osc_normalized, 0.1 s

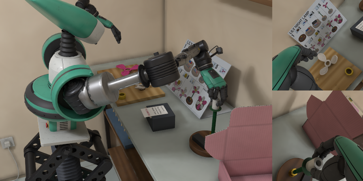R 577 -239 1019, 1 0 -100, 22 -98 0, 19, tips 13 29 124, 23 63 125, 6 64 125, -10 42 56, -22 41 51. L 282 321 1137, -1 -1 -100, -96 29 0, 96, tips 15 12 123, 21 -106 124, 4 -106 125, -13 -107 122, -28 -104 102. Base. Camera -59 -1135 1649, 28 84 -47, 94 -33 -4

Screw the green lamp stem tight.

[0.000, 0.000, 0.000, 0.000, 0.002, -0.186, 0.91, 0.010, 0.007, -0.006, 0.000, 0.000, 0.000, 0.000, 0.000, 0.000, -0.002, 0.005, -0.006, 0.000, 0.000, 0.000, 0.000, 0.000, 0.000, 0.000, 0.000, 0.000, -1.00, 0.000, 0.000, 0.000, 0.000, 0.000, 0.000, 0.000, 0.000, 0.000, 0.000, 0.000, 0.000, 0.000, 0.000, 0.000, 0.000, 0.000, 0.000]
